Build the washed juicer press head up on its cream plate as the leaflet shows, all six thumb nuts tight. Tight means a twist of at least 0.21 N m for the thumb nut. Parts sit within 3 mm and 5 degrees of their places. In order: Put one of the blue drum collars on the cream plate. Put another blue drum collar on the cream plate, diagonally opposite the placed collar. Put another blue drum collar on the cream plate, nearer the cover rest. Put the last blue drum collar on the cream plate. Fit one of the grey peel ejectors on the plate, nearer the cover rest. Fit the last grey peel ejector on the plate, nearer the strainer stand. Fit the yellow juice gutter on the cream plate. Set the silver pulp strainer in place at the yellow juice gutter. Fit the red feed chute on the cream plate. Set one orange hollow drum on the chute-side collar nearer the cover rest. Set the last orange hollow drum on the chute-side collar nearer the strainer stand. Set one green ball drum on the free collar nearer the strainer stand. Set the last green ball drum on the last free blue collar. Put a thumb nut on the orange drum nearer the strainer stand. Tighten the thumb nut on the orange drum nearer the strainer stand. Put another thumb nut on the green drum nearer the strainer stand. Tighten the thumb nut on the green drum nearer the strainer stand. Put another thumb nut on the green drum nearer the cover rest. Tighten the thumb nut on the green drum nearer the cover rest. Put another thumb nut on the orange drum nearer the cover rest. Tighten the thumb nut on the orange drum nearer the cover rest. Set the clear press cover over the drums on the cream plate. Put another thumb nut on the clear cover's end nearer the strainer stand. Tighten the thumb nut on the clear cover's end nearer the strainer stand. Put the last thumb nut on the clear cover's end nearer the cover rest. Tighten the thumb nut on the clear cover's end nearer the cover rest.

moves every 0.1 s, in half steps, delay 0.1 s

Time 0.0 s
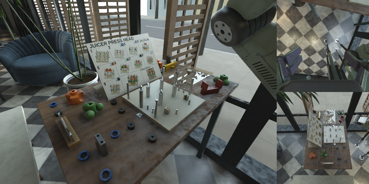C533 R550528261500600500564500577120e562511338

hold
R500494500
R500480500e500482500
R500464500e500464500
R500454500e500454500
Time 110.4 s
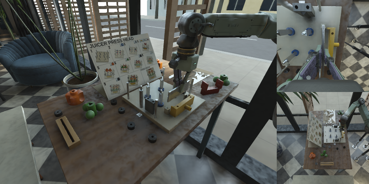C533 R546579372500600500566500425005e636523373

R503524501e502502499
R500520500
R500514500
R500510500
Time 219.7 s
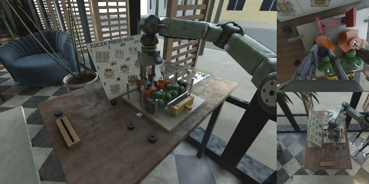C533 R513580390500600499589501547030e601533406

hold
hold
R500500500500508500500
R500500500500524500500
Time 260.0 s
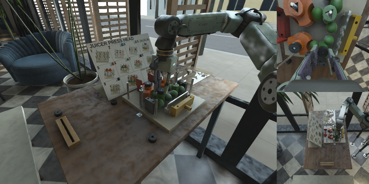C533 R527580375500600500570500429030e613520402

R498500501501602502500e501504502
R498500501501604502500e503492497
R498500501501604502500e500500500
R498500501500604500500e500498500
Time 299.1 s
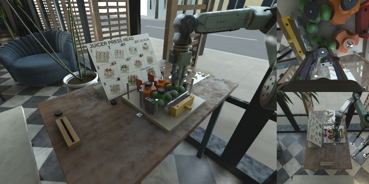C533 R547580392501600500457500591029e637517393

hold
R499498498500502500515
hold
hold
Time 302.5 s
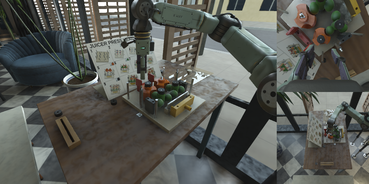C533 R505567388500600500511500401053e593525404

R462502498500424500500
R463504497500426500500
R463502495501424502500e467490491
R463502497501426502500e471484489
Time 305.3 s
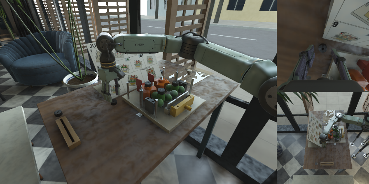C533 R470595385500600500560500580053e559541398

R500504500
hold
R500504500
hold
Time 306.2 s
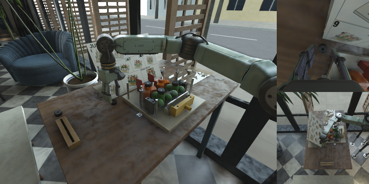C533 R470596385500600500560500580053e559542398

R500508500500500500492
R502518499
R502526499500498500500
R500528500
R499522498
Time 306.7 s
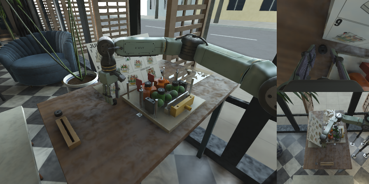C533 R470599385500600500560500580045e560544398

R499514498
hold
hold
hold
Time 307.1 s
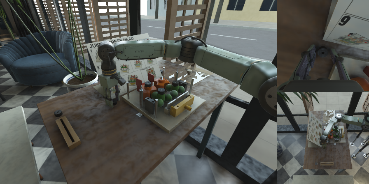C533 R470603385500600500559500580045e560545399

R500500500501500502475
hold
R500500500500500500500
hold
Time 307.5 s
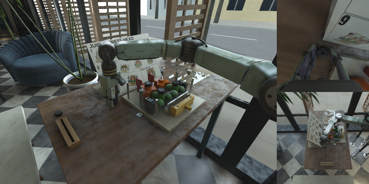C533 R470603385500600500559500580036e560545399

hold
hold
hold
hold
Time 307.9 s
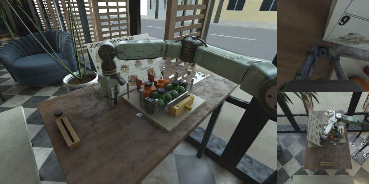C533 R470603385500600500559500580030e560545399

R500498500
R500492500
R500484500
R502478499
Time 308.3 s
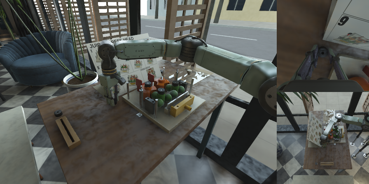C533 R470602385500600500559500580029e560545399

R500478500
R500482500
R500490500
R500496500
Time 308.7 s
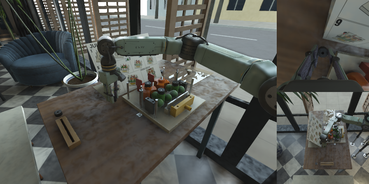C533 R470597385500600500559500580029e560543398

hold
hold
R501488502
R503474503
R511452515500498500500
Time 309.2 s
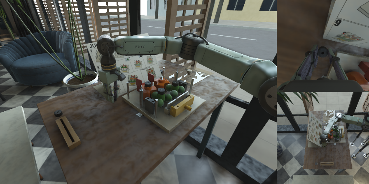C533 R470596385500600500559500580029e560542398

R523438527500496500500
R538434544500492500500
R551440558499490498500
R561452562499488498500
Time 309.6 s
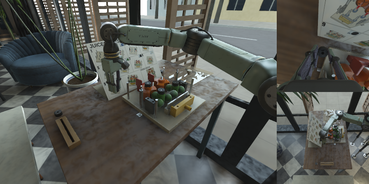C533 R475584391499600500556500583029e565536400

R565462560500488500500
R570468556500488500500
R573472548499488498500
R573480535501488497500e570474508
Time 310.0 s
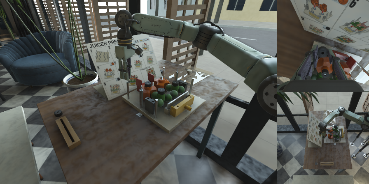C533 R489575404499600500549501587029e578533404

R573484526502488499500e572470504
R572486518500490500500e568484504
R568492509497490499500e563498504
R565496503499490498500
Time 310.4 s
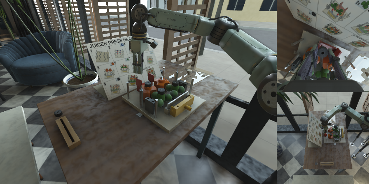C533 R505571410499600500541500591029e594528405

R561496498499492498500
R557498496499494498500
R550502495499494498500
R546504494499494498500
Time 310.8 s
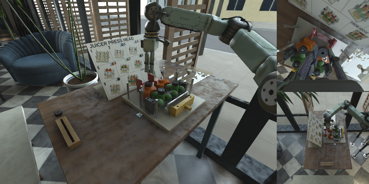C533 R519570410500600500535500594029e607529405

R540504495500494500500
R537506494500494500500
R532508494
R526510495499498498500
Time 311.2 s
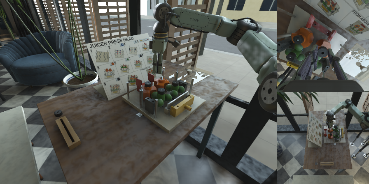C533 R528571409500600500531500595029e616530404

R520512495500496500500
R514514498
R506514499
R503512501
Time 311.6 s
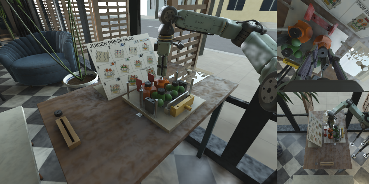C533 R533574408500600501529500596029e621532404

R500508500
hold
hold
R500500500
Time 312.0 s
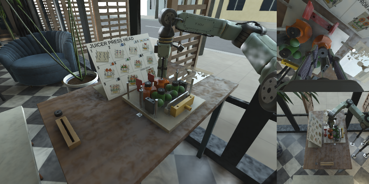C533 R533576408500600500529500596029e621533404

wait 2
R500504500497500499500
R500510500
R500514500
R500514500
R500512500
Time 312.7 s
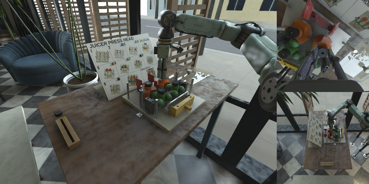C533 R533578408500600499529501596029e621534404

R500512500
hold
hold
R500504500500516500500
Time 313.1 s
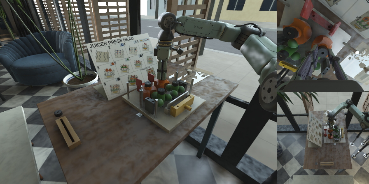C533 R533579408500600499529501596029e621535404

R502504499500538500500
R502502499500570500500
R502502499500596500500
R500502500500610500500
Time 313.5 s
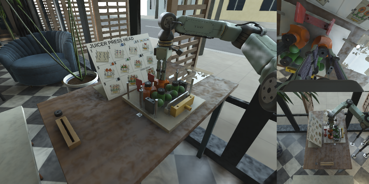C533 R533579408500600499554500584029e622533404

R500502500500610500500
R500502500500612500500
R500502500499610498500
R500502500499612498500
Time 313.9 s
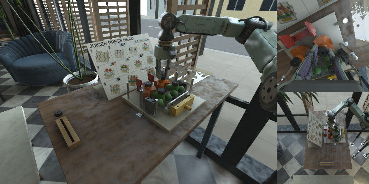C533 R533579408500600500598500518029e623527402

R500502500500612500500e500456485
R500502500502610499500e498476492
R500502500501610497500e498500501
R500502500500612500500e500500500
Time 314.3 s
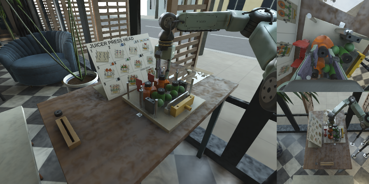C533 R533579407500600500579500439029e623521400

R500502500500612500500e501504502
R498502501500610500500
R500502500500608500500e497498499
R500502500500612500500e498504501
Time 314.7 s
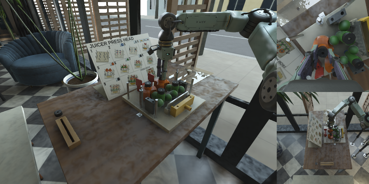C533 R533579407500600500509500400029e623520400

R501502502500612500500e497498499
R501502502500610500500e499506503
R501502502500610500500
R501502502500608500500e496504502
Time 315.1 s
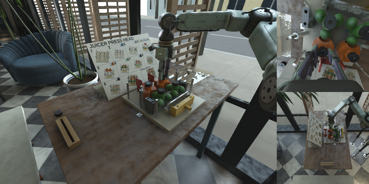C533 R533579407500600500431500427029e623521400

R501502502499610498500e499506503
R501502502499610498500e497494499
R501502502502610499500e500500500
R501502502502610499500
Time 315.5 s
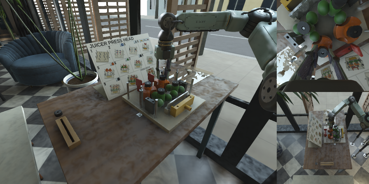C533 R533579407500600499400500501029e623520400

R503502501499610498500e498502501
R503502501499612498500e499504503
R503500501499606498500
R502500499499580498500
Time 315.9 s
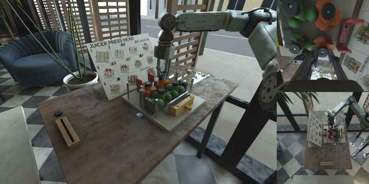C533 R533580407500600500433500574029e623520400

R502500499499554498500
R502500499499524498500
hold
hold
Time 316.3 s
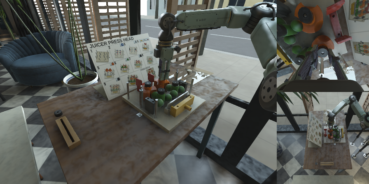C533 R533580407500600500470500595029e623516398

R502500499500500500510
hold
hold
hold
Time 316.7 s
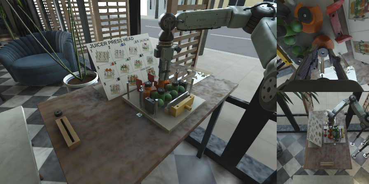C533 R533580407500600500471500596036e623516398

R500500500500496500500
R500500500500484500500
R500500500500464500500
R498500501500432500500e499530512
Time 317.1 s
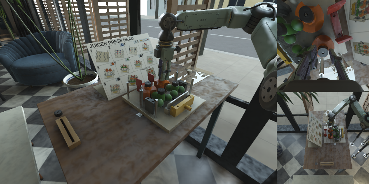C533 R533580407500600500466500594039e623516398

R500500500500406500500
R500500500500394500500
R500500500499390498500
R500502500500392500500
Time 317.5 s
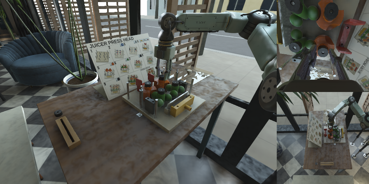C533 R533580407500600500416500555039e623523401

R500502500500392500500
R500500500500388500500e496536511
R498500501500390500500
R500500500500390500500
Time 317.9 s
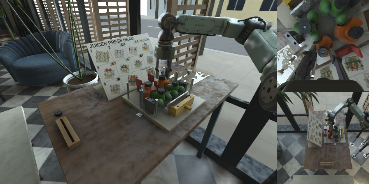C533 R533580407500600500403500477039e622530403

R500500500500390500500e496506502
R499500498500390500500e499492498
R500500500500390500500
R502500499498390501500e499512503
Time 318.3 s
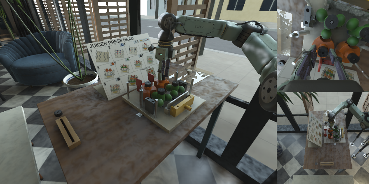C533 R533580407500600500451500413039e622532403

R500502500498390501500e504496498
R500500500500390500500
R500498500500392500500e498504501
R500500500500392500500e501490497
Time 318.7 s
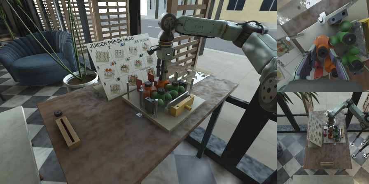C533 R533580407500600500532500405039e622533404

R500500500500390500500
R500500500500390500500
R500502500500392500500e504494498
R500500500500392500500
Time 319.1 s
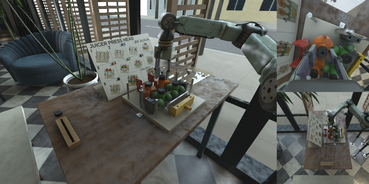C533 R533580407500600500591500458039e622534404

R500498500500396500500e496504502
R498502501498418501500
R501500502500450500500
R502500499500476500500
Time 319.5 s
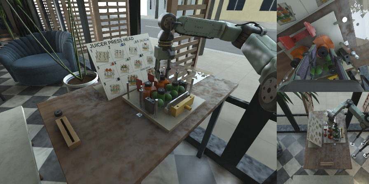C533 R533580407500600499595500530039e622534404

hold
R500500500500500500500
R498500501500500500481
hold
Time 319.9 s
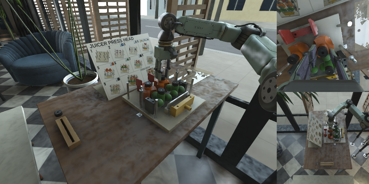C533 R533580407500600499592500540039e622535404

hold
hold
R500500500
hold
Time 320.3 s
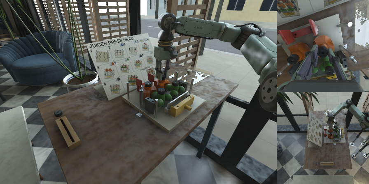C533 R533580407500600499592500540030e622535404

R500500500500504500500
R500500500500516500500
R500500500500534500500
R500500500500564500500
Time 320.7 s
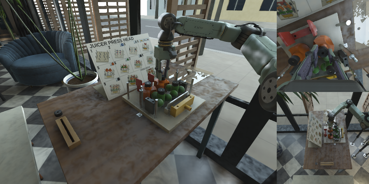C533 R533580407500600499595500532029e622535404

R500500500502590499500
R500500500502602499500
R500500500500604500500
R500500500500604500500
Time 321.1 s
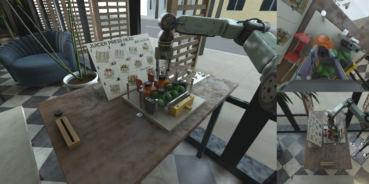C533 R533580407500600500594500467029e622530403

R500500500500602500500
R500500500500604500500
R500500500500602500500
R500500500500604500500
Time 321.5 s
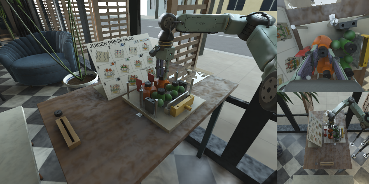C533 R533580407500600500545500411029e623524401

R500500500500604500500e499494498
R500500500499602498500e498502501
R500500500499602498500e497492497
R500500500500604500500e498502501
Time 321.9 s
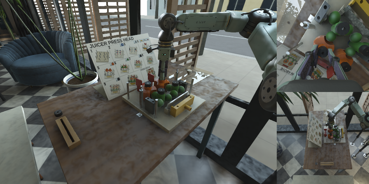C533 R533580407500600499468500405029e623521400

R500500500502602499500
R500500500502604499500e498500501
R500500500502602499500e499508503
R500498500500602500500
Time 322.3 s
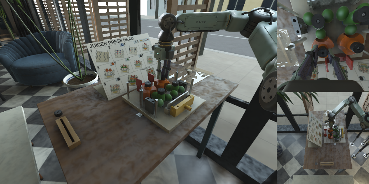C533 R533580407500600500411500454029e623520400

R500498500500604500500e498500501
R500498500500604500500e498500501
R500498500500602500500e499506503
R500498500499604498500e499506503
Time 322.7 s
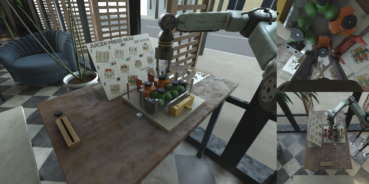C533 R533580407500600500404500529029e623521400

R500498500499604498500
R500498500500604500500
R500498500500598500500e499468487
R500498500499578498500
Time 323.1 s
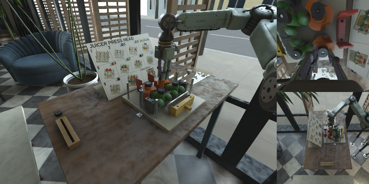C533 R533580407500600500451500587029e623518399

R500498500499552498500
R500498500500526500500
hold
hold
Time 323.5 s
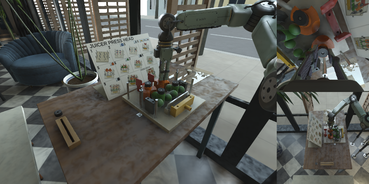C533 R533580407500600500482500598029e622514397

hold
hold
hold
R500496500
hold
hold
R500496500500500500510
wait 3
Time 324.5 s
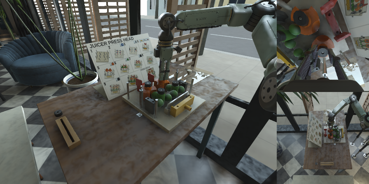C533 R533579407500600500482500598036e622514397

R502502499500490500500
R502500499500476500500
R500500500500450500500
R498500501500418500500
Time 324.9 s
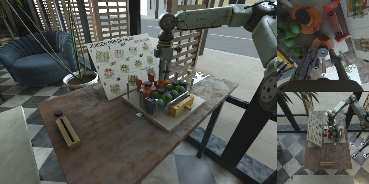C533 R533579407500600500474500597039e623514397

R500500500500398500500e501542517
R500500500500394500500
R500502500500392500500
R500502500500394500500
